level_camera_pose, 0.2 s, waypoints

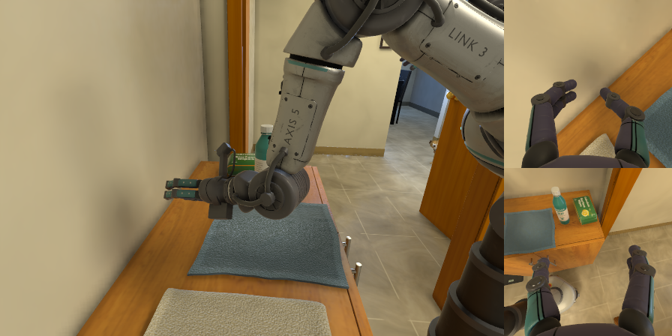R 395 22 747, -69 67 26, 25 -11 96, 83, tips 0 -50 96, 8 49 97, -8 49 97. L -110 204 384, -85 29 44, 52 56 65, 25, tips 0 19 96, 8 -18 97, -8 -18 97. Camera 371, 0 38 92, 100 -1 0
R599505437431567526525489596083t500500500i500500500m500500500 L473551346415529544552556565025t500500500i500500500m500500500

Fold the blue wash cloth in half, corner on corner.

L474564345414548517537535586026i500499500m500499500
